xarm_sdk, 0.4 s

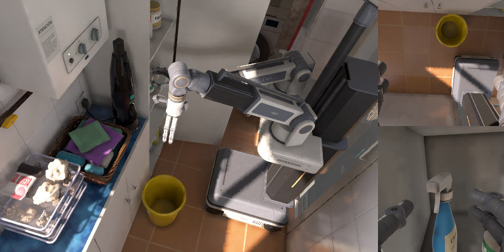R 732 58 994, 100 7 -2, 7 -100 1, 68, tips 0 -43 146, 12 42 146, -12 42 146. L 527 415 1112, 0 0 -100, 0 -100 0, 126, tips 0 75 145, 12 -74 147, -12 -74 147. Camera 393 1071 1926, 7 -63 -77, -96 -25 11
right.set_servo_cartesian([731.7, 57.8, 993.6, 151.6, -88.8, 32.2])
right.set_gripper_position(457)
right.move_thumb(0.0, -43.0, 145.6)
right.move_index(11.5, 41.9, 146.4)
right.move_middle(-11.5, 41.9, 146.4)
left.set_servo_cartesian([527.4, 414.7, 1111.8, -179.9, -0.2, -0.1])
left.set_gripper_position(850)
left.move_thumb(0.0, 75.2, 145.4)
left.move_index(11.5, -74.1, 146.5)
left.move_middle(-11.5, -74.1, 146.5)

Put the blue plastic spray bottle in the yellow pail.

right.set_servo_cartesian([776.3, 59.3, 995.3, 171.2, -88.5, 11.7])
right.set_gripper_position(369)
right.move_thumb(0.0, -39.0, 145.2)
right.move_index(11.5, 38.2, 147.4)
right.move_middle(-11.5, 38.2, 147.4)
left.set_servo_cartesian([527.5, 414.7, 1111.7, -179.9, -0.3, -0.1])
